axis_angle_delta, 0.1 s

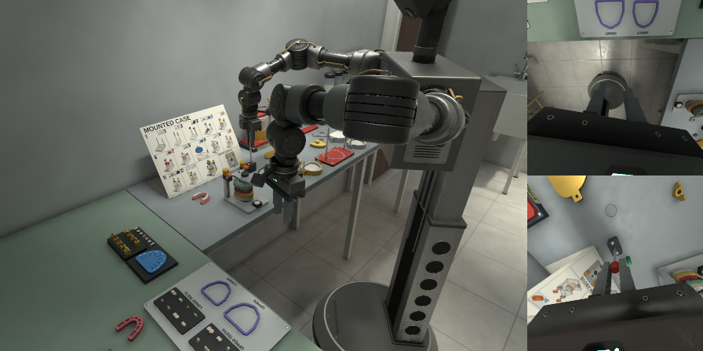R 610 -284 141, 0 0 -100, -66 76 0, 15. L 432 374 251, 0 0 -100, 60 -80 0, 32. Base. Camera 407 1061 755, 9 -86 -50, -99 -11 0

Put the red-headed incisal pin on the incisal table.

right position: -0.6 2.7 4.7; rotation: 0.19 0.03 0.98 2.5; gripper: 0.0
left position: 0.0 0.1 0.0
base: 0.0 0.0 0.0
